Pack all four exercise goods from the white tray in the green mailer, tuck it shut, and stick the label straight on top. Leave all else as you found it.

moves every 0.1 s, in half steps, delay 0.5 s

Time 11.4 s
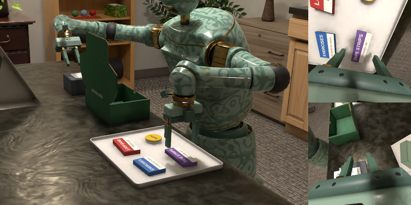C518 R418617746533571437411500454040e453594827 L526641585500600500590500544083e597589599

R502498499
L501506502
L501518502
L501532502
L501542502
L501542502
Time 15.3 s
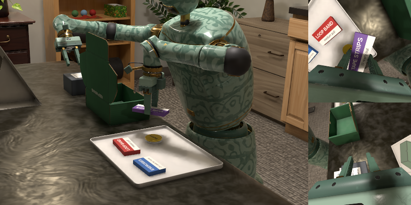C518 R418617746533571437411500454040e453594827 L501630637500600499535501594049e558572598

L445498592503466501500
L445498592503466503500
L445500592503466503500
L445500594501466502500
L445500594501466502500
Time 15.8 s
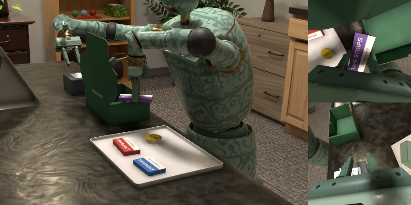C518 R418617746533571437411500453040e453594827 L485628665501600499500501600049e533561612

L446512590503468501500
L451530580503472501500
L467560554503480503500
L482584529501490504500
L493586511
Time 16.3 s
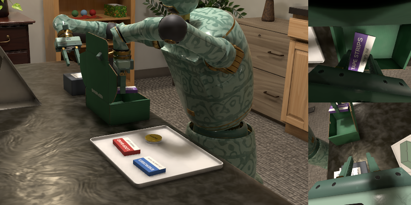C518 R418617746533571437411500453040e453594827 L472629687501600499471501596049e514556635

L497572503
L500550500
L502530499
L503514501
hold
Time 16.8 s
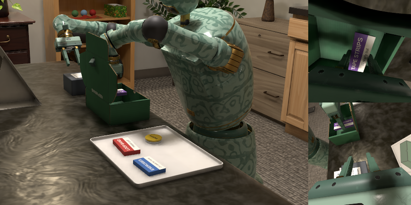C518 R418617746533571437411500453040e453594827 L463643702500600499453501588049e503565648

L500500500
hold
L500500500500500500513
hold
hold
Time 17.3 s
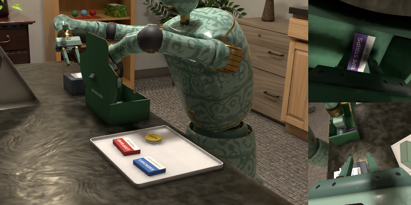C518 R418617746533571437411500454040e453594827 L463653702500600500454500589049e501570648

hold
L502494499
L502474499
L501448502
L501418502500508500500
L505402496500518500500
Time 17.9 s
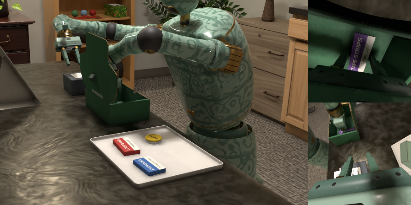C518 R418617746533571437411500454040e453594827 L463653702500600500454500589062e501570648

L519412473500528500500
L534434448500532500500
L545464423500534500500
L554488410499532498500
L558498404497530499500
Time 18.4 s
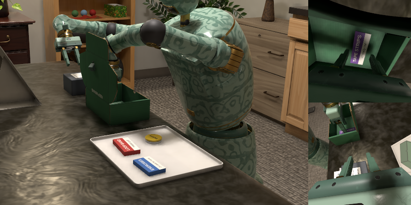C518 R418617746533571437411500453040e453594827 L463637701500600500459500591062e505561646

L560500404497530499500
L560502404499530498500
L560502402499530498500
L560502402497530499500
L558500404497532499500
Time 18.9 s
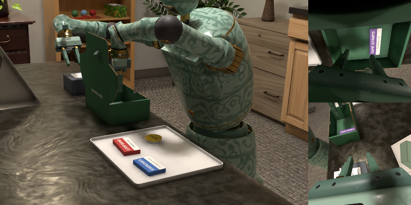C518 R418617746533571437411500454040e453594827 L475628681499600500488500599062e519559625

L553502402497532499500
L546506398497530499505
L534510393499530496500
L523512390499532496505
L516514388497532499500
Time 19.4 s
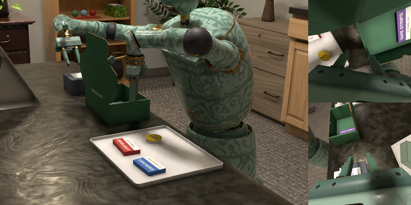C518 R418617746533571437411500454040e453594827 L492628653499600500520500598062e543566605

L513514387498530501504
L511514388498530501500
L510516390497530499504
L508516391497530499500
L508516389498530501505
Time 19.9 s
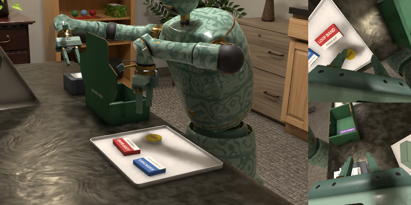C518 R418617746533571437411500454040e453594827 L498631624499600501547500588076e564576596

L509514386498530501500
L510514390498530501504
L510516390496530501500
L509518395496528499500
L507522422497522499500e484506501
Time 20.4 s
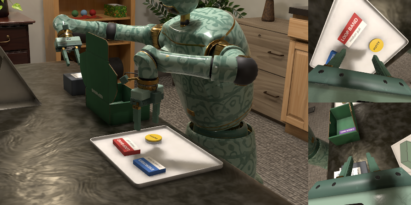C518 R418617746533571437411500454040e453594827 L500635597500600501568499573085e572583595

L506528452498514501500
L503518476
hold
hold
hold
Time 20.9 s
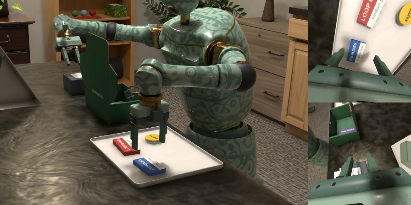C518 R418617746533571437411500454040e453594827 L501639570500600501585499553089e569587595

L503522501
L501544502
L500550500
L500544500
L503526501
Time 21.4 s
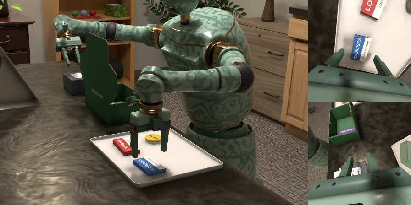C518 R418617746533571437411500454040e453594827 L502642567499600500586500551089e569588595

hold
hold
L500498500500500500464
hold
L501500502
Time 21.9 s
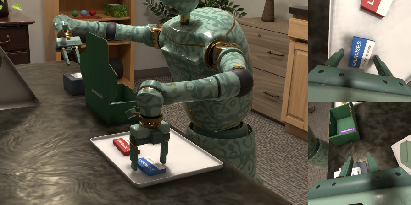C518 R418617746533571437411500454040e453594827 L502653568500600500586500551089e569592595

hold
hold
L500500500500500500494
hold
hold
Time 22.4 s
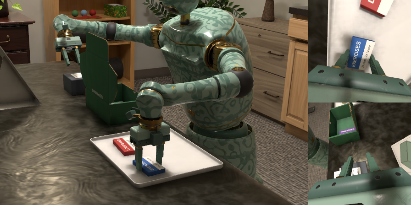C518 R418617746533571437411500454040e453594827 L502653568500600500586500551058e569592595

L503476501500496500500
L502452506500490500500
L499440525500480500500
L497444551500470500500
L495458579500466500500
L495472598502464499500
L495480604502466499500
L493482607502466499500e496480501
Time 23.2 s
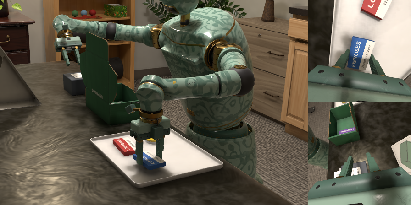C518 R418617746533571437411500453040e453594827 L501643571499600500580501561057e570589595

L493480607502464499500e488476502
L493480607504464499500e484472503
L494482609502466499500e474474504
L494480609502466499500
L494482609502466499500
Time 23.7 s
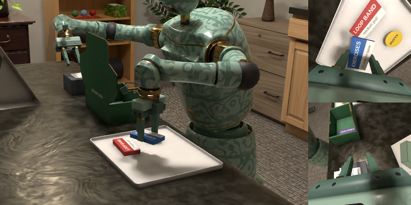C518 R418617746533571437411500453040e453594827 L500637595499600499558501581057e573584595

L492482609503464501500
L489482608503464501500
L483484608502464499500
L472488605502464499500
L463492604503464501500
